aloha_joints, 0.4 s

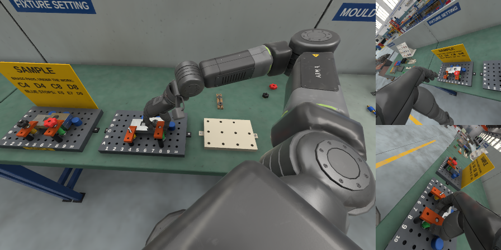R joints 100 66 -107 129 75 -45 20, 377 -172 114, 0 0 -100, 67 74 0, 23, tips 16 27 125, 24 64 126, 6 65 125, -10 43 56, -22 42 51. L joints 120 42 -72 103 87 -104 61, 428 164 430, 0 0 -100, -100 0 0, 96, tips 15 12 123, 21 -106 124, 4 -106 125, -13 -107 122, -28 -104 102. Torso joints 340. Base. Head -38 51. Camera 57 -48 545, 48 -39 -79, -62 -79 1
[2.094, 0.725, -1.262, 1.803, 1.522, -1.809, 1.056, 1.00, 0.015, 0.012, 0.123, 0.021, -0.106, 0.124, 0.004, -0.106, 0.125, -0.013, -0.107, 0.122, -0.028, -0.104, 0.102, 1.747, 1.154, -1.876, 2.250, 1.316, -0.789, 0.352, 0.24, 0.016, 0.027, 0.125, 0.024, 0.064, 0.126, 0.006, 0.065, 0.125, -0.010, 0.043, 0.056, -0.022, 0.042, 0.051, 0.340, 0.000, 0.000, 0.000, -0.666, 0.894]

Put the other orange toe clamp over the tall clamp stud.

[2.094, 0.726, -1.262, 1.803, 1.522, -1.809, 1.056, 1.00, 0.015, 0.012, 0.123, 0.021, -0.106, 0.124, 0.004, -0.106, 0.125, -0.013, -0.107, 0.122, -0.028, -0.104, 0.102, 1.719, 1.151, -1.885, 2.245, 1.279, -0.769, 0.362, 0.08, 0.019, 0.049, 0.117, 0.022, 0.052, 0.122, 0.005, 0.055, 0.122, -0.011, 0.042, 0.056, -0.022, 0.042, 0.050, 0.340, 0.000, 0.000, 0.000, -0.667, 0.894]
